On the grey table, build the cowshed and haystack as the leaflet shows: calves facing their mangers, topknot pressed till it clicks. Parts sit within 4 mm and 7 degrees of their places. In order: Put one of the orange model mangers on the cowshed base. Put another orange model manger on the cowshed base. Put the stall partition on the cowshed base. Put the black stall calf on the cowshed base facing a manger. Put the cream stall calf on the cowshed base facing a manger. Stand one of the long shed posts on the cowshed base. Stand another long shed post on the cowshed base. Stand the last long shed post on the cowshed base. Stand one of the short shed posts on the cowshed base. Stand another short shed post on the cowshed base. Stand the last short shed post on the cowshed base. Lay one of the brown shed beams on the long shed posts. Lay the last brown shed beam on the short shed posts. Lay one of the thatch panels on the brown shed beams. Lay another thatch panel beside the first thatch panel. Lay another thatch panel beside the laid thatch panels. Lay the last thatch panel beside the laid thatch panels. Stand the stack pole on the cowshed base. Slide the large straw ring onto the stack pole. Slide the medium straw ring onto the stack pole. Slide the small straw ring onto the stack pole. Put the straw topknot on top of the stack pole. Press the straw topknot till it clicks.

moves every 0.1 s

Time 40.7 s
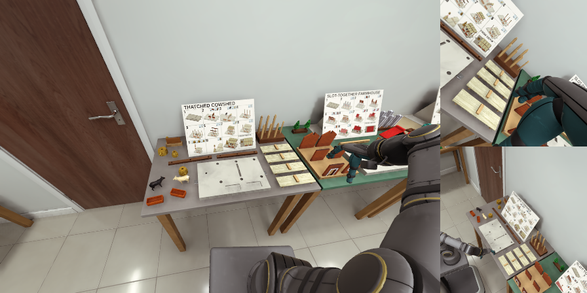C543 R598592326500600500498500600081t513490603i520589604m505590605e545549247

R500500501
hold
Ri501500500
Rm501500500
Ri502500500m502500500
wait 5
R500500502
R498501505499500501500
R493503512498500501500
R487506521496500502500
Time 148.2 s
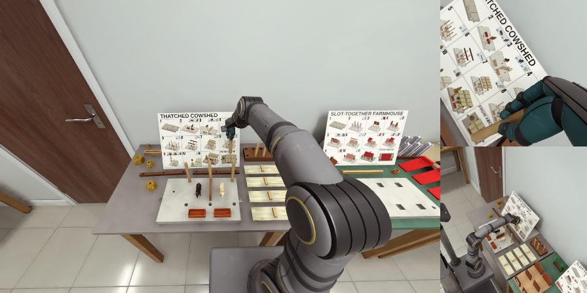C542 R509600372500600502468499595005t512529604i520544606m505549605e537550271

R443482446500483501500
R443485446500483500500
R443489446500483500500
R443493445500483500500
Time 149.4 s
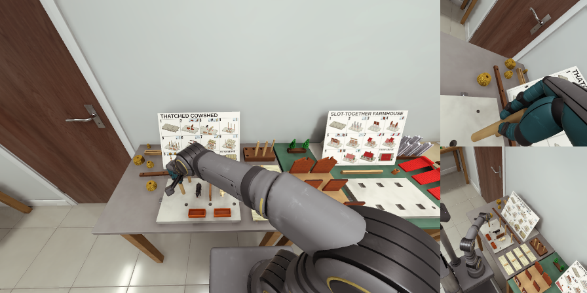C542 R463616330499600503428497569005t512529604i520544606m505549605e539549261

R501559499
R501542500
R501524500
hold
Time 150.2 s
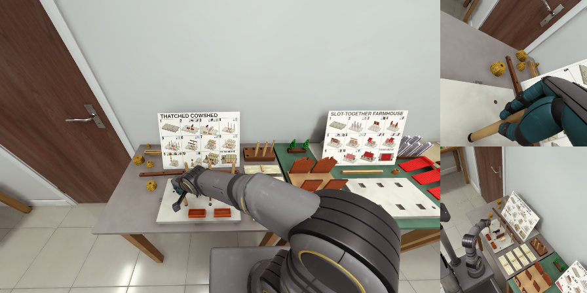C542 R463634329499600503428497569004t512529604i520543605m505549605e535549265

R501500500i499497499
R500503500t501510497i499498499
R500505500t501507498i499499500m500494498
R500507500
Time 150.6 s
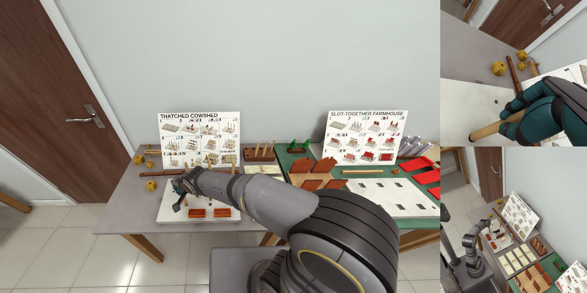C542 R463635329499600503428497569004t512529604i520543605m504550605e534549266

R500507500
R500507500
R501507500499500500500
R501499500t501509497i499497498m500493496
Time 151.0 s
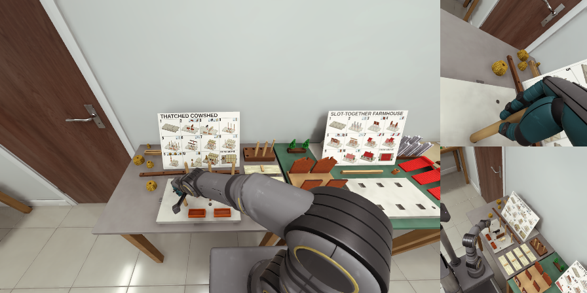C542 R462636329499600503428497569005t512529604i520543605m504550606e534550267

hold
R501497500500500500500i500498499
hold
hold
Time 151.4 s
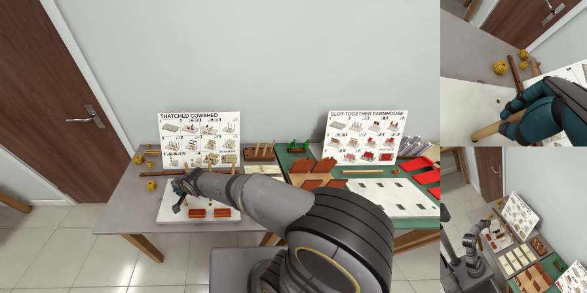C542 R463636329499600503428497569004t512530604i520543605m504550605e534549266

hold
R500498500t499507498
R500496500
Ri499499500
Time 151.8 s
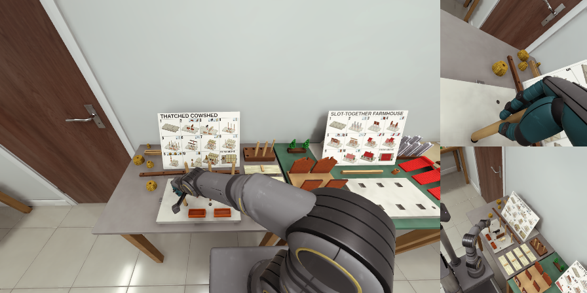C542 R463635329499600503428497569005t512529604i520543605m504550605e534549266

R501497501
R501498501
hold
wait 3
R501501500
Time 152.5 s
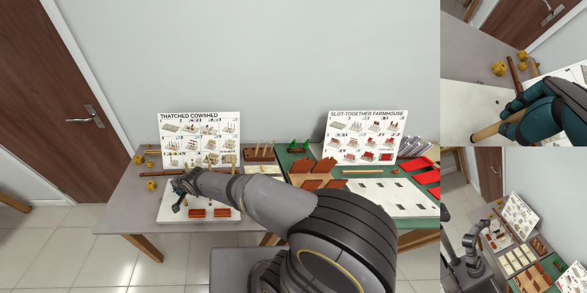C542 R463635329499600503428497569005t512529604i520543605m504550605e534549266

R501503500
R501505500
R500506500
R501507500
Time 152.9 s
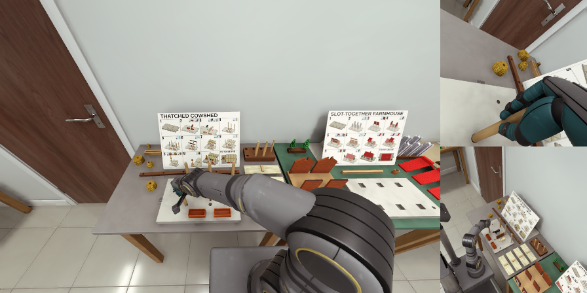C542 R463636329499600503428497569005t512529604i520543605m504550605e534550266

R501507501
R501506502499501500500
R501505502
R502505502498500501500
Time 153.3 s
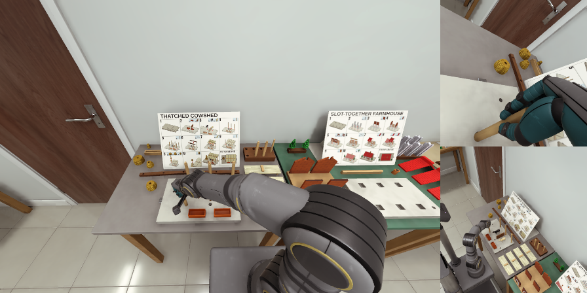C542 R463638329499600502428498570005t512529604i520543605m504550605e533550267

R502505502498500501500
R502505502498500501500
R502504502
R502502502499500501500
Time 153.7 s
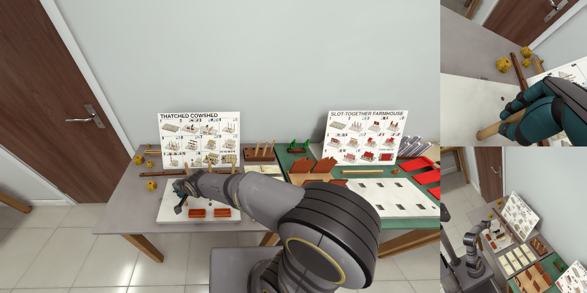C542 R463640329498600500428498570005t512529604i520543605m504550605e532550268

R501501501
hold
hold
hold
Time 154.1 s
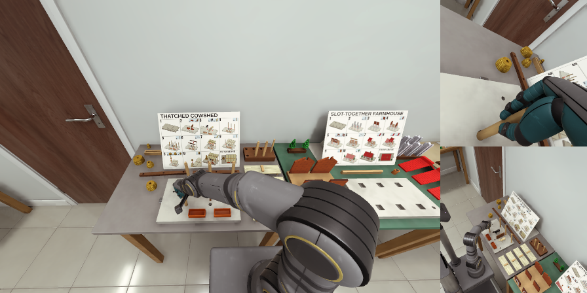C542 R463640329497600500428498570005t512529604i520543605m504550605e532550269

R501500501t500506498m500495498
Rt500502500i500499500m500498500
Rt500499500i500501500m500501500
R501499500t500499500i500502500m500501500
R501498500t500498500i500503500m500502500
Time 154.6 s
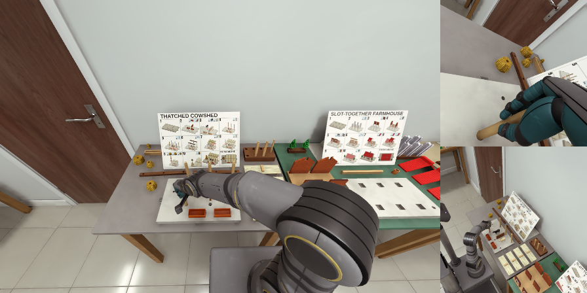C542 R463640329497600500428498570007t512528604i520544605m504551605e532550269

R501496500t500498500i500503500m500502500
R501490500t500494500i500507500m500506500
R501483501t501493500i500512500m500507500
R501472501t501495500i500511500m501505500
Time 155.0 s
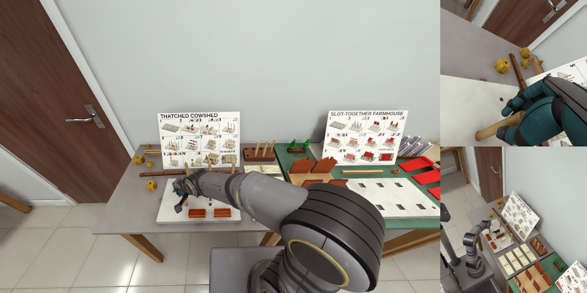C542 R463638329497600500428498570018t512523604i520551605m504556605e533550267

R501461501t501497500i500508500
R501450501
R505445504500501500500t500499500m500501500
R521456517500504500500
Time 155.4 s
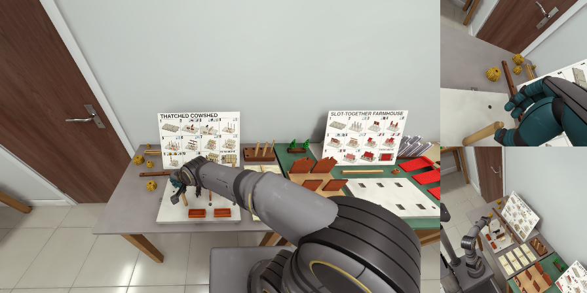C542 R463624330497600500428498570026t513520604i520558605m505558605e538549262

R539472532500507500500
R553487544500509499500
R559495549499510499500
R561498550499510499500
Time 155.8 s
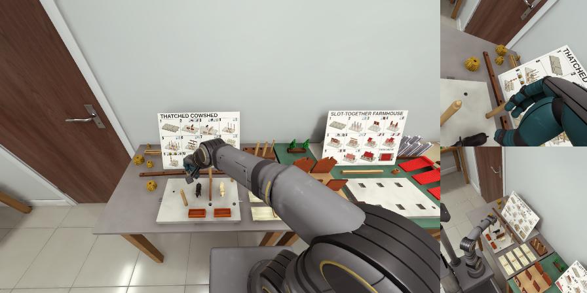C542 R477617341498600500435499576026t512520604i520559605m505559606e540549261

R562499550500510499500
R562500550500510499500
R562500550500510499500
R562499550500511499500
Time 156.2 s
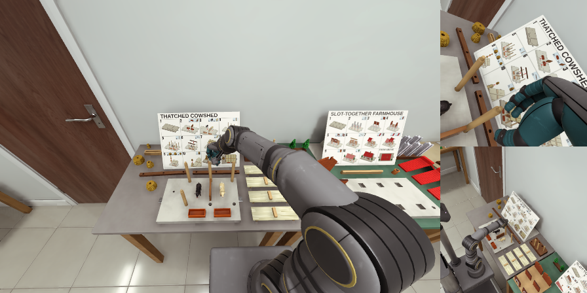C542 R497616358498600499444500583026t512520604i520559605m505559606e539549266

R562499550500511499500
R562499550501511499500
R562499550501510499500
R562500550501510499500
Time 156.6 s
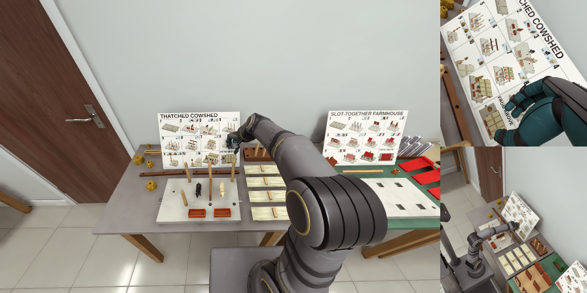C542 R517616374499600499454500589026t512520604i520559605m505559606e537551276

R562499550501510499500
R561500550500511499500
R561500549500511500500
R559502548500510500500
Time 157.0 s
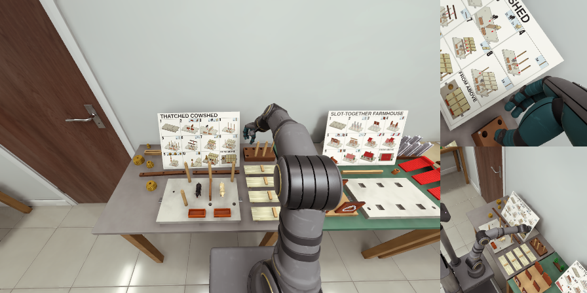C542 R537616390500600499465501594026t512520604i520559605m505559606e537556291

R554504543501509499500
R538511530501506499500
R521516516
R508514506
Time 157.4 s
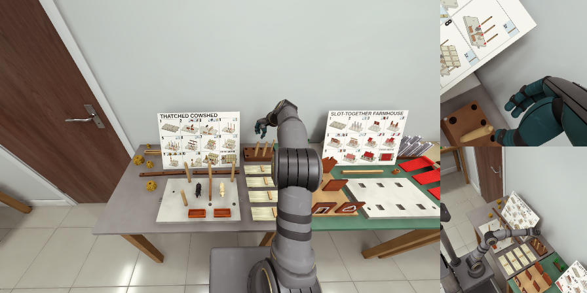C542 R551619401500600499472501596026t512520604i520559605m505559606e540564302

hold
hold
hold
hold
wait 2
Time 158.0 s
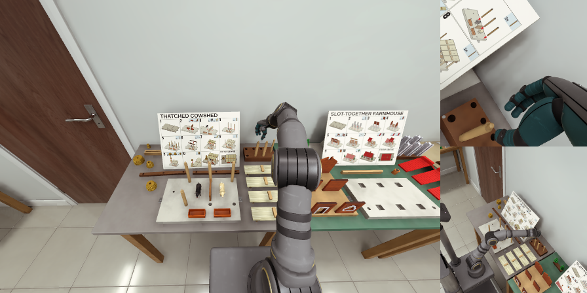C542 R552621402500600500472500596026t512520604i520559605m505559606e540564303

R500506500
R499514500e496502503
R499524501
R500532501
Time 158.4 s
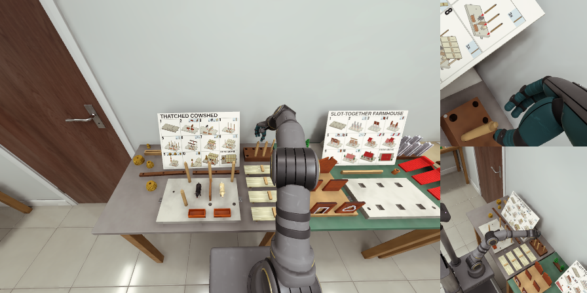C542 R551624402500600500472500596026t512520604i520559605m505559606e539564303

R500536501
R501537500t500502500i500498500m500497500
R501531500t500504499m500498499
R500525499t500502500m500498500
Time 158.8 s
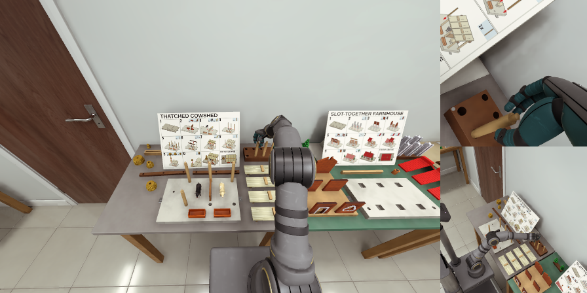C542 R551636402500600500472500596024t513521604i520557605m505557605e540567306

R500516500t500504500i500495500m500495500
R500508500
Rt500503500i500495500m500495500
Rt500503500i500495500m500495500
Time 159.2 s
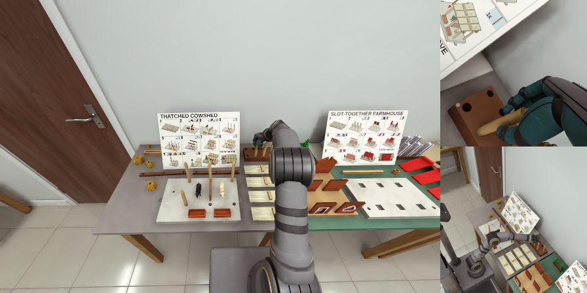C542 R551640402500600500472500596015t513525604i520553605m505553605e540567307

Rt500503500i500495500m500495500
Rt500503500i500495500m500495500
Rt500504500i500494500m500495500
Rt500499500i500500499m500495500
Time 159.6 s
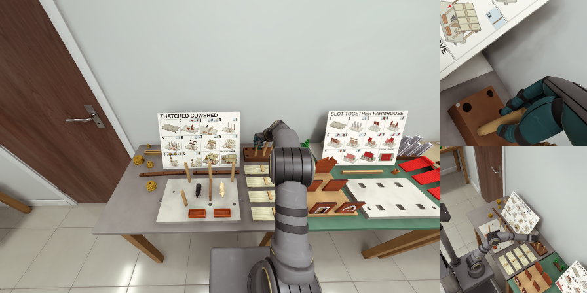C542 R551640402500600500472500596009t513527605i520548606m505548606e540567307

Rt500501499i500498499m500499499
Rt501507498i499496498m500498498
Rt501513496i499494498m500497497
Rt501511497i499495499
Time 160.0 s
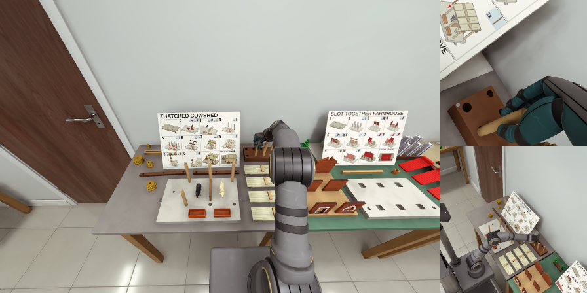C542 R551640402500600500472500596007t513527604i520547605m505546605e540567307

hold
Ri499494498m500496498
hold
hold
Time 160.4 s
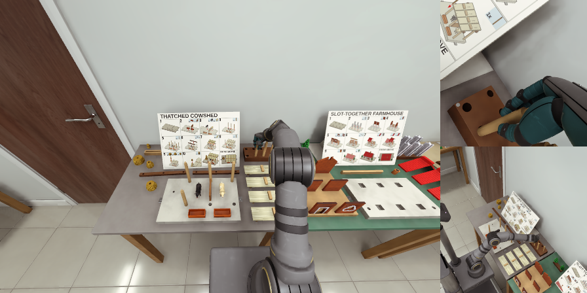C542 R551640402500600500472500596006t513528604i521547605m505546605e540567307

R500492500t501510497
R500482500i498495498
R500467500t502511497
R499456497m499495498
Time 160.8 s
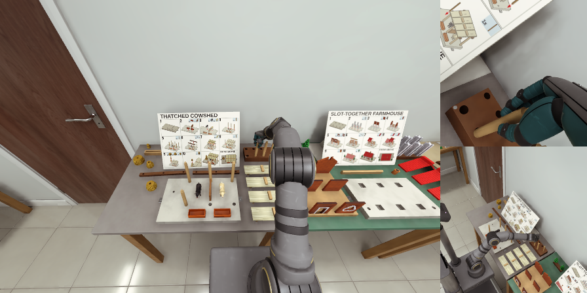C542 R551636402500600500472500596007t513528604i520547605m505547605e540566305

R492454485500496500500
R483458470500491501500
R472471453500486501500i499493498
R465481441500483501500t501512496
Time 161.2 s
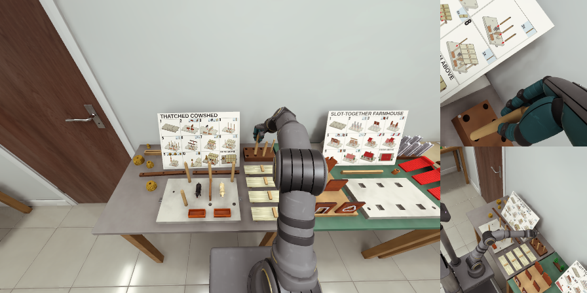C542 R547622394500600500465500594006t513528604i520548605m505546605e539559296

R461490434500481500500i498492497m500495498
R459493432500479500500
R459494431499479500500
R459494431499479501500
